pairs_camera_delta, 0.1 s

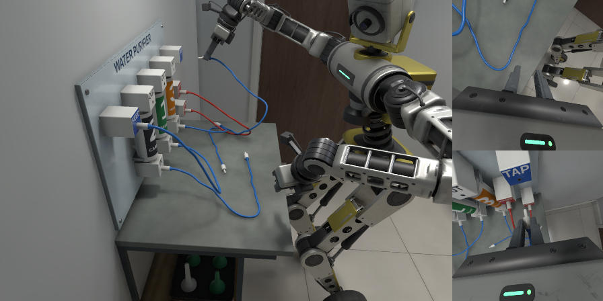R -67 -336 1074, -52 69 50, 7 -55 83, 13. L 155 94 800, -17 39 90, 96 -15 25, 30. Base. Camera 616, 1 -83 -55

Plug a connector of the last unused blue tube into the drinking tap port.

R: position x=-15 y=-1 z=+1 grip=-12 | base forward=+0 left=+0 turn_left=+0.0
